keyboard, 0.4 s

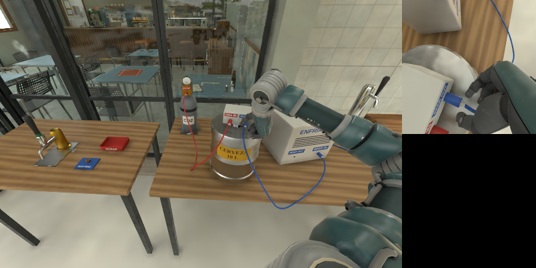R 170 352 533, -45 67 59, 77 62 -12, 15, tips 15 26 124, 15 68 125, 6 44 71, -10 40 66, -22 40 58. Base. Head -44 36. Camera 667, 0 59 81, 100 0 0

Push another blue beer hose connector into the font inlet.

> d9 r14 s8 x1 index 0 -1 0 middle 0 0 3 little 1 -1 1
